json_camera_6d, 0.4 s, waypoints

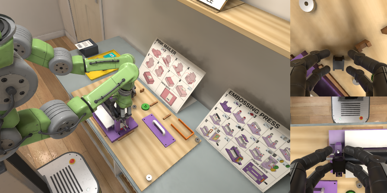R -127 91 892, -25 74 63, -63 -62 48, 20, tips 18 -18 146, 18 18 147, -18 19 147, -18 -19 146. L -117 -11 1130, -9 67 74, 99 1 11, 32, tips 19 24 147, 18 -24 147, -18 -24 147, -18 23 147. Base. Camera 895, 9 -66 -74
{"right": {"position": [-0.127, 0.091, 0.892], "rotation": [-0.739, 0.273, -0.616, -0.626, -0.617, 0.477], "gripper": 0.020, "thumb": [0.018, -0.018, 0.146], "index": [0.018, 0.018, 0.147], "middle": [-0.018, 0.019, 0.147], "ring": [-0.018, -0.019, 0.146]}, "left": {"position": [-0.117, -0.011, 1.130], "rotation": [-0.062, -0.746, 0.663, 0.994, 0.014, 0.109], "gripper": 0.032, "thumb": [0.019, 0.024, 0.147], "index": [0.018, -0.024, 0.147], "middle": [-0.018, -0.024, 0.147], "ring": [-0.018, 0.023, 0.147]}, "base": [0.000, 0.000, 0.000]}

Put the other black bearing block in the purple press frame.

{"right": {"position": [-0.127, 0.094, 0.894], "rotation": [-0.738, 0.276, -0.615, -0.625, -0.623, 0.471], "gripper": 0.020, "thumb": [0.018, -0.018, 0.147], "index": [0.018, 0.018, 0.147], "middle": [-0.018, 0.010, 0.144], "ring": [-0.018, -0.010, 0.144]}, "left": {"position": [-0.118, -0.007, 1.134], "rotation": [-0.062, -0.746, 0.663, 0.994, 0.014, 0.109], "gripper": 0.031, "thumb": [0.019, 0.023, 0.147], "index": [0.018, -0.024, 0.146], "middle": [-0.018, -0.024, 0.146], "ring": [-0.018, 0.024, 0.147]}, "base": [0.000, 0.000, 0.000]}
